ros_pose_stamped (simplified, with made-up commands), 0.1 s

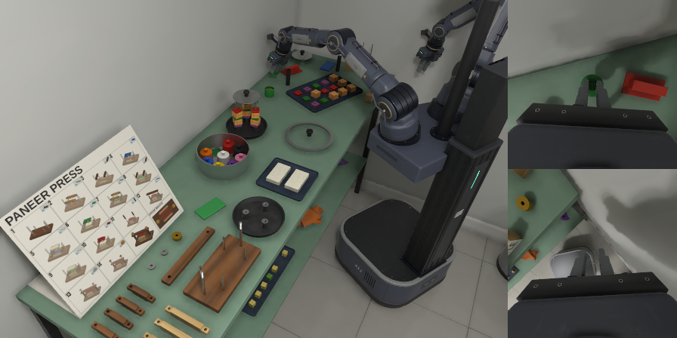R 355 -302 96, 20 -3 -98, -13 -99 0, 22. L 761 269 57, 36 5 -93, 16 -99 0, 13. Base. Camera -786 1342 1067, 64 -40 -66, -52 -85 1
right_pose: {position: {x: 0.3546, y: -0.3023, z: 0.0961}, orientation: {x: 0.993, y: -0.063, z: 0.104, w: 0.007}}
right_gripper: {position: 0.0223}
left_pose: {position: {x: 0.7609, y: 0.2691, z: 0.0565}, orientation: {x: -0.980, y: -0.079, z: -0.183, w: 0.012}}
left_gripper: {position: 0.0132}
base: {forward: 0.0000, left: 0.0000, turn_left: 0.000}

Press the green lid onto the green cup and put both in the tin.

right_pose: {position: {x: 0.3545, y: -0.3025, z: 0.0961}, orientation: {x: 0.993, y: -0.063, z: 0.104, w: 0.008}}
left_pose: {position: {x: 0.7363, y: 0.2910, z: 0.0859}, orientation: {x: -0.978, y: -0.099, z: -0.180, w: 0.019}}
left_gripper: {position: 0.0000}
base: {forward: 0.0000, left: -0.0001, turn_left: 0.000}
